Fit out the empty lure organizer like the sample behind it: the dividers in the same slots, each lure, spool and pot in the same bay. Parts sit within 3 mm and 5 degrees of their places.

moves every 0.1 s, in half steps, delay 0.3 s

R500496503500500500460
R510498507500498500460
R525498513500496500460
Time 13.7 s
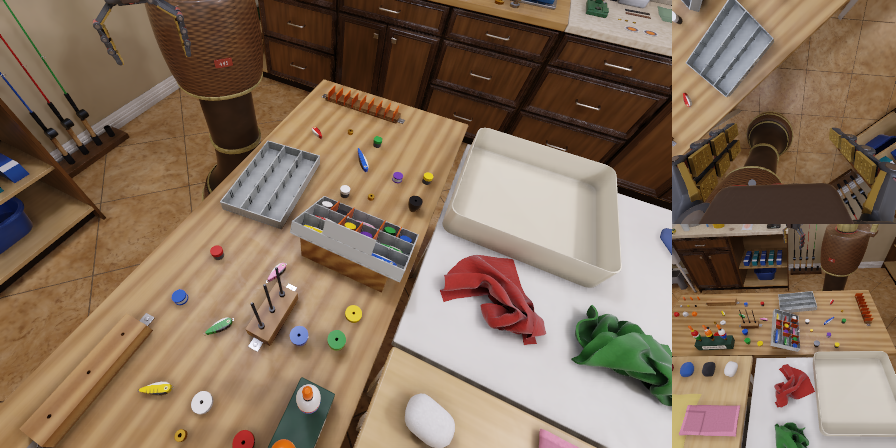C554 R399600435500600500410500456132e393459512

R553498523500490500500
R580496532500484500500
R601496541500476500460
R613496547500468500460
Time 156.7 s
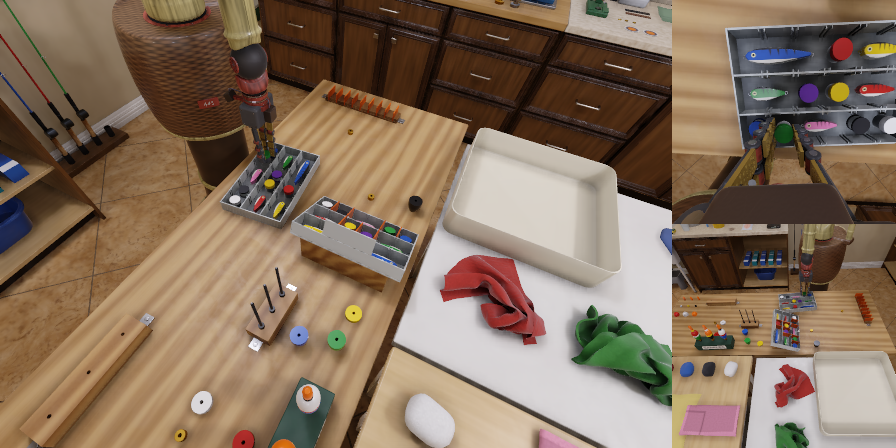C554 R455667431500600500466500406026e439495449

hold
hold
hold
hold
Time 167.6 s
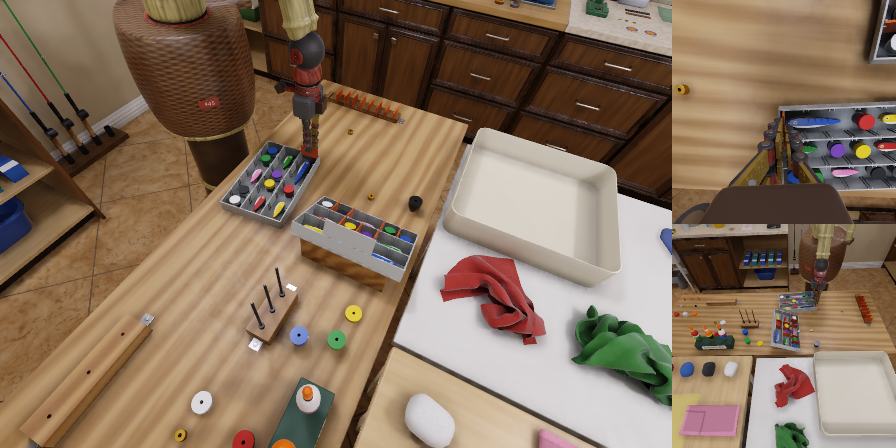C554 R488661436500600500466500406002e454496459

R497506502
R497506502
hold
hold
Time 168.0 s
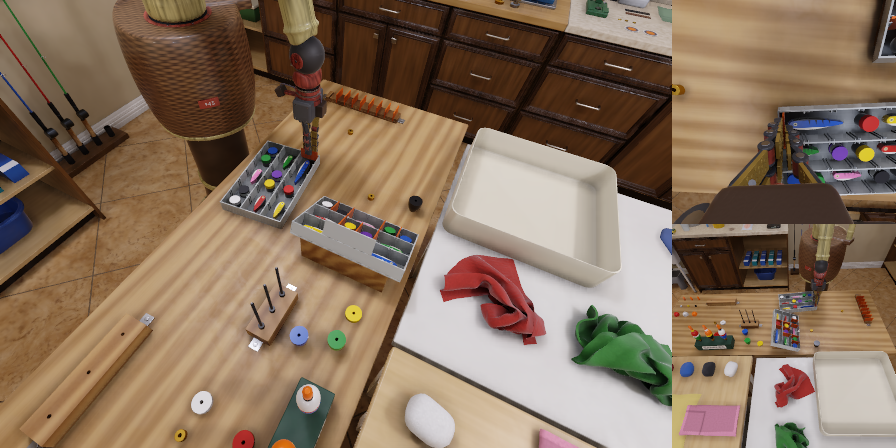C554 R488664436500600500466500406002e455497458

hold
R497496500
R496496498
R495496496
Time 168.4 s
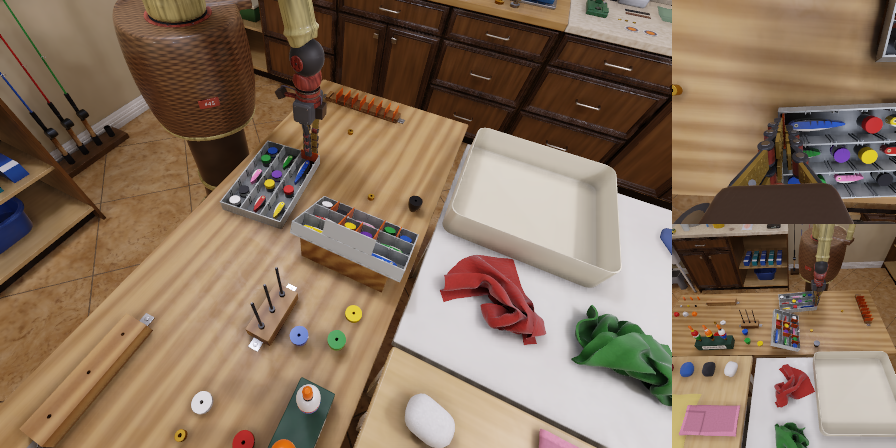C554 R488665436500600500466500406002e456498458

hold
R496496498
hold
hold
hold
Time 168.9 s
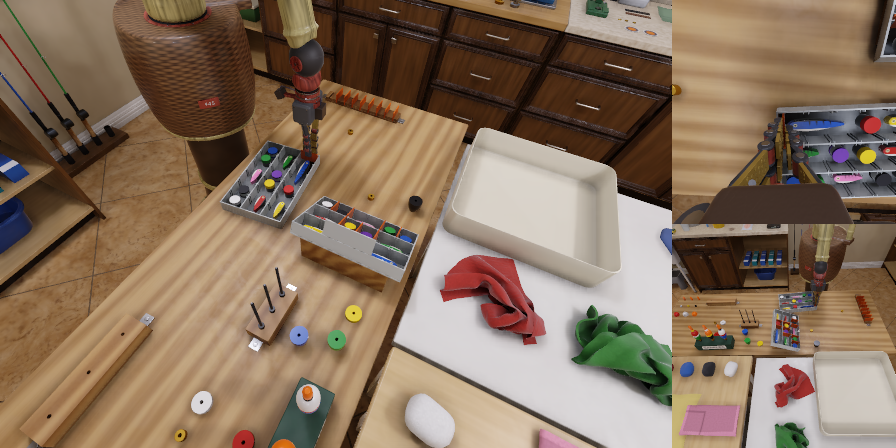C554 R487665436500600500466500406002e456498457

R498482501
R498466501
R496450498
R492446489
R484452462
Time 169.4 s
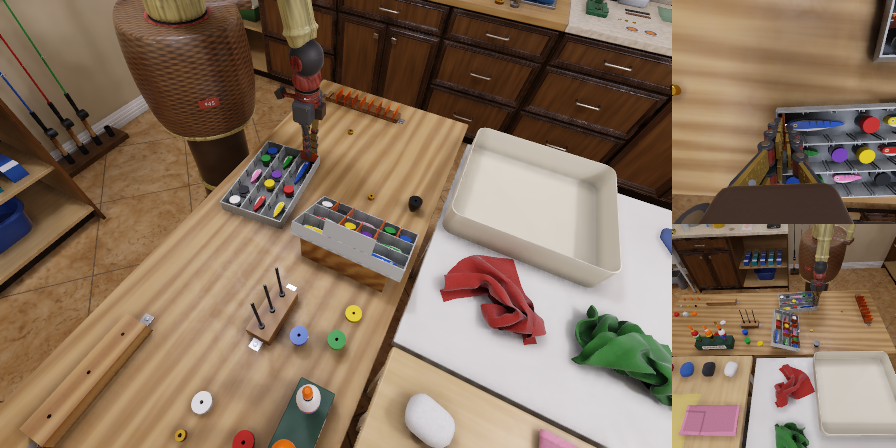C554 R487664436500600500466500406002e455498458

R474464432
R466480405
R461492396
R461504406
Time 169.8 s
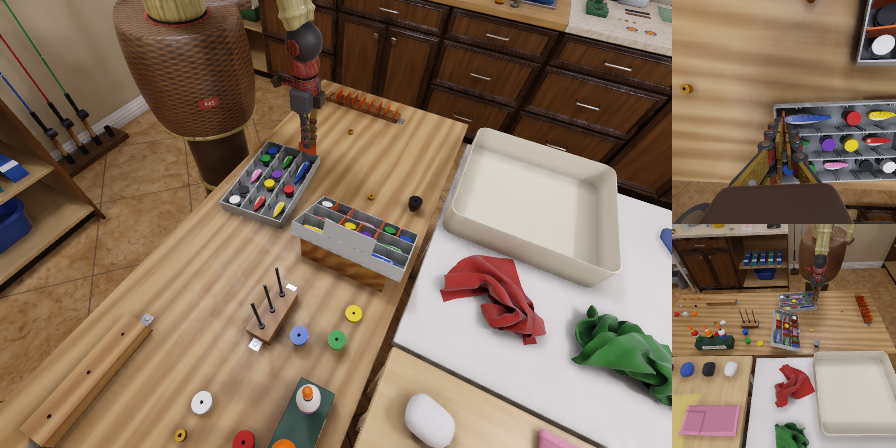C554 R486655433500600499466500406002e450491458

R470510425
R478518454498500501500
R487518477
R494512492
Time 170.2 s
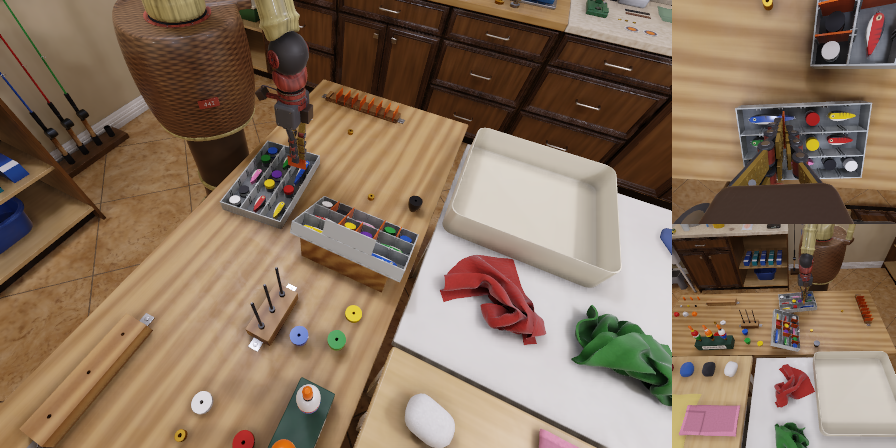C554 R479653413501600501466501406002e444491448

hold
hold
hold
R497498502
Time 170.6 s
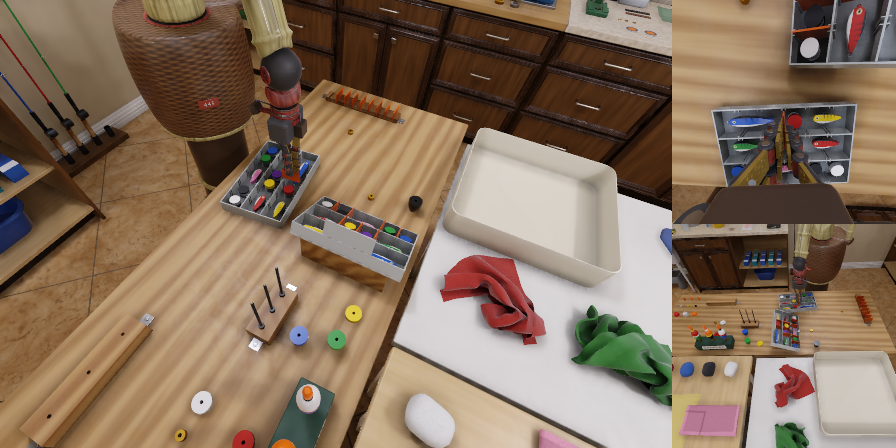C554 R477657406500600500466500406002e443495443

R498502501
R498504501
R498506501
R497506502
R497506502
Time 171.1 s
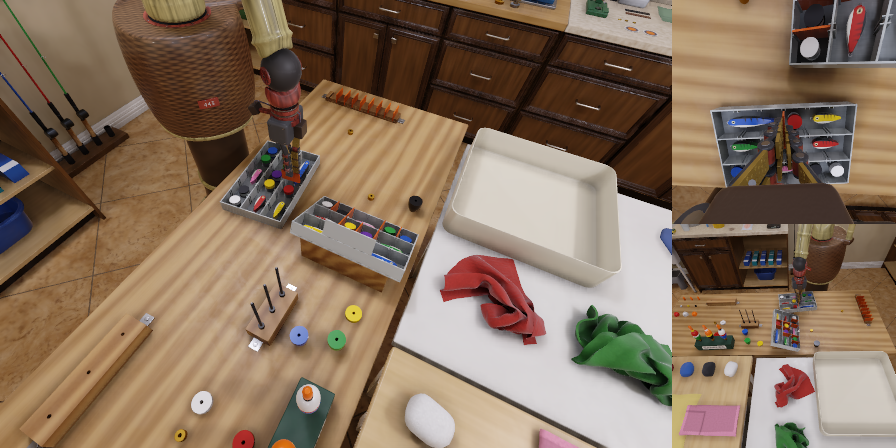C554 R476657406500600500466500406002e443496443

R497506502
R498506501
R498506501
R498506501
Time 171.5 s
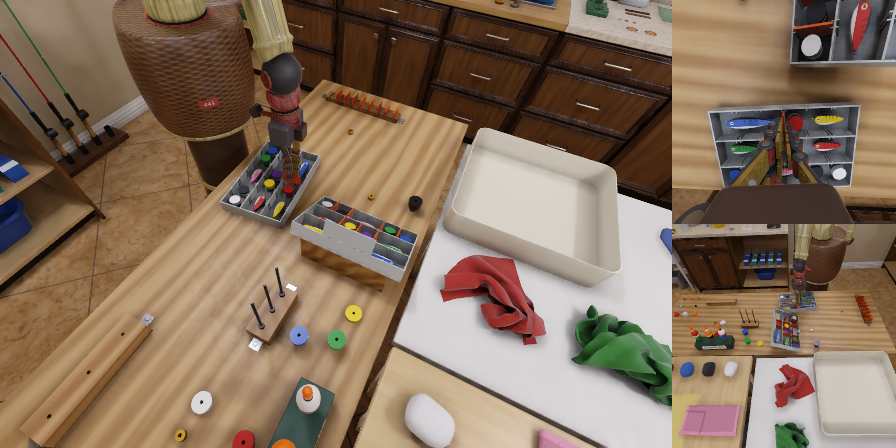C554 R477659406500600500466500406002e444497442

R497508502
R496508501
R496508501
R498506501
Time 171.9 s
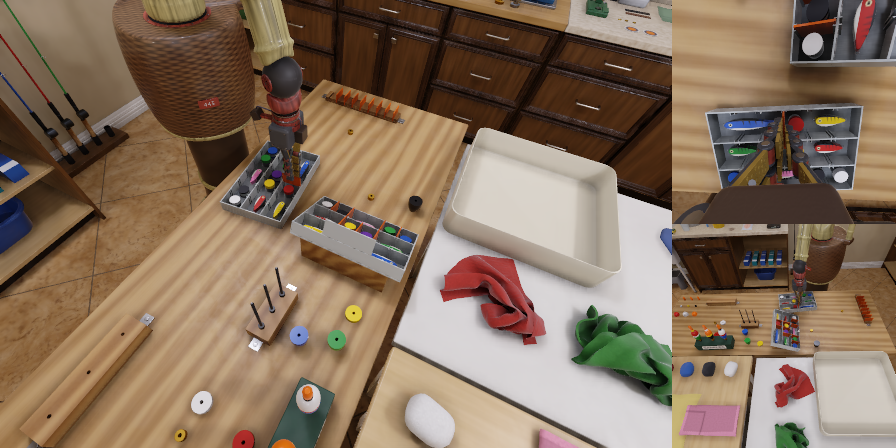C554 R477661406500600500466500406002e445499442

R498506501
R498506501
R496508501
R496508501
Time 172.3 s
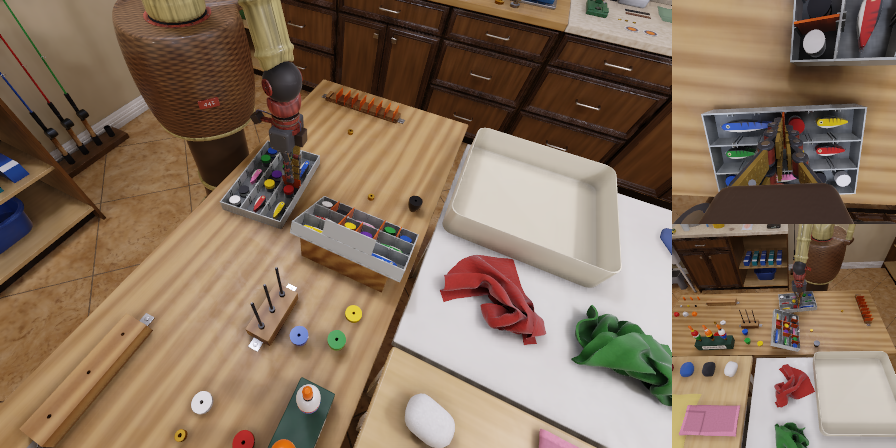C554 R477663406500600500466500406002e445500441

R498506501500500500510
R498500501500500500507
hold
hold
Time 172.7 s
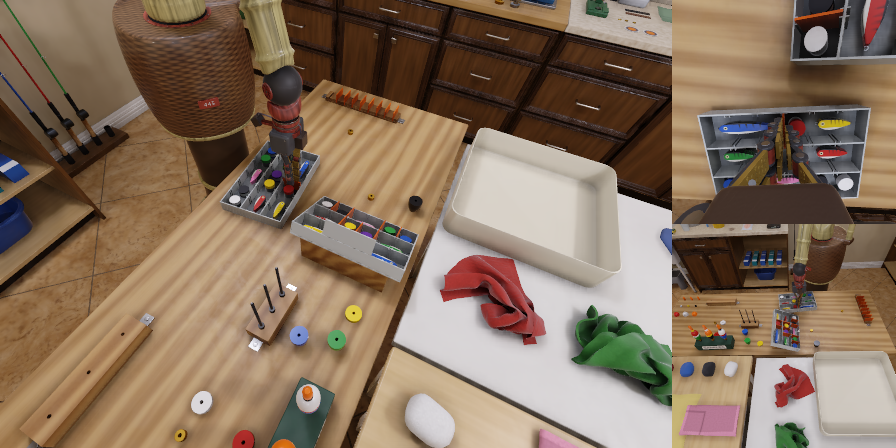C554 R477665406500600500466500406002e446502440

hold
hold
hold
hold
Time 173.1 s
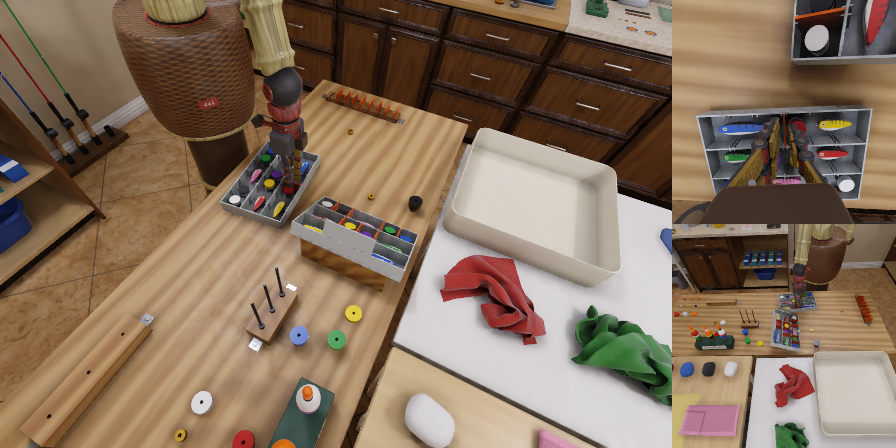C554 R477666406500600500466500406016e446502440

hold
hold
hold
hold
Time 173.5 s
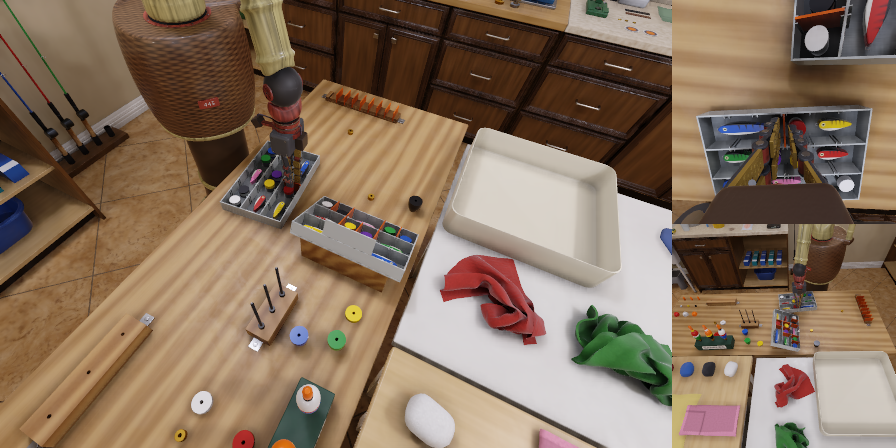C554 R477666406500600500466500406013e446502440

hold
hold
hold
hold
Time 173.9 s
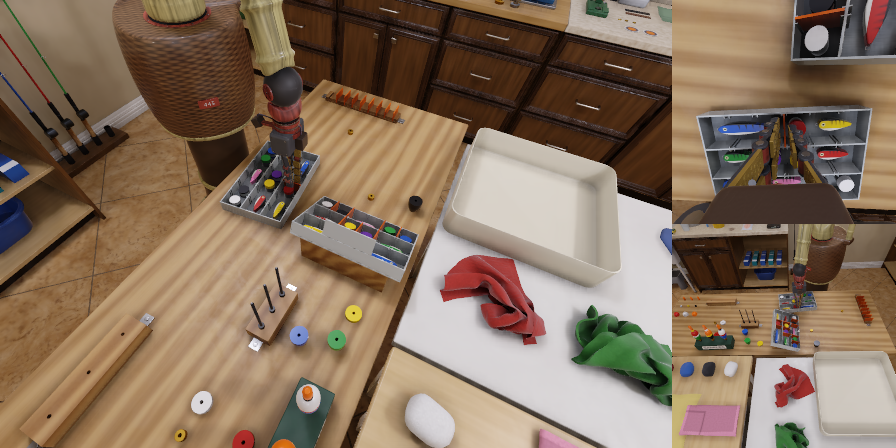C554 R477666406500600500466500406013e446502440

R497482502
R499466508
R506460531500494500500
R513466560500486500500
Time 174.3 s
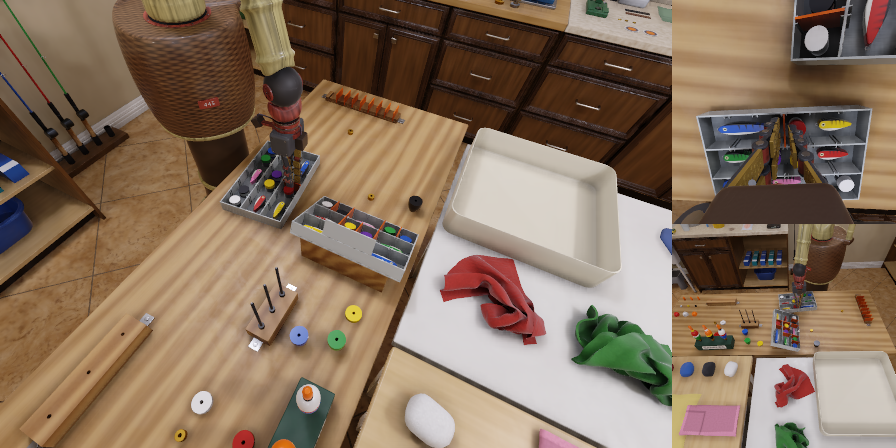C554 R477666406500600500466500406013e446502440

R525476592500476500500
R532484611500468500500
R532492621500460500500
R532496621502456499500
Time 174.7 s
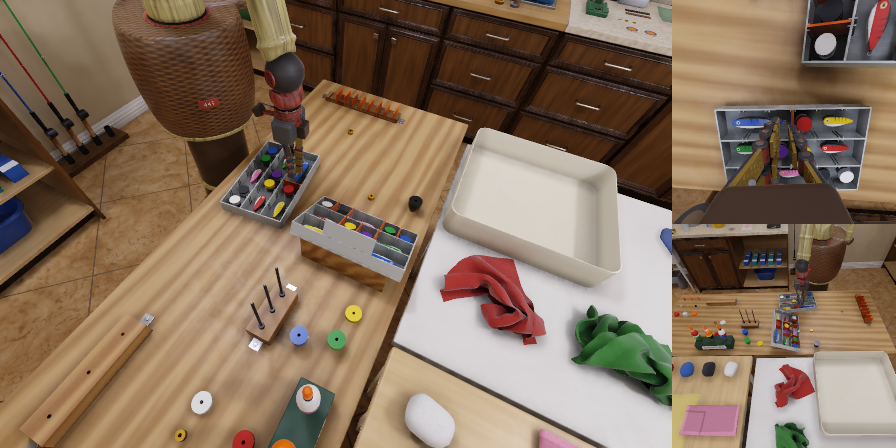C554 R478660412500600500470500405013e446496445

R531498620502452499500
R531498617503448500500
R528498617503446500500
R531498614502446499500
